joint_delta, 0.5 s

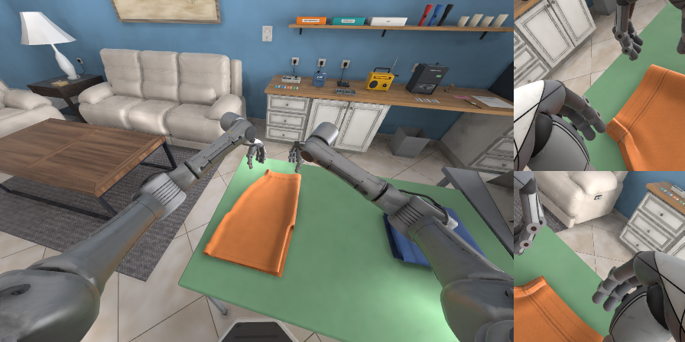R joints 46 39 -40 97 42 -75 49, 731 -183 117, -8 15 -99, 99 8 -7, 56, tips 13 15 134, 25 87 136, 6 87 135, -11 87 131. L joints 60 16 -39 70 55 -77 11, 747 -10 114, -23 -2 -97, -75 65 16, 55, tips 13 -15 134, 25 -87 135, 6 -87 135, -11 -88 131. Torso joints 713. Base. Camera 140 -2 637, 73 -1 -69, -2 -100 0

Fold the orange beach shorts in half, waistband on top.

R490484509459475484568499t500500500i500500500m500500500r500500500 L521427481406407561632499t500500500i500500500m500500500r500501500 B500500500
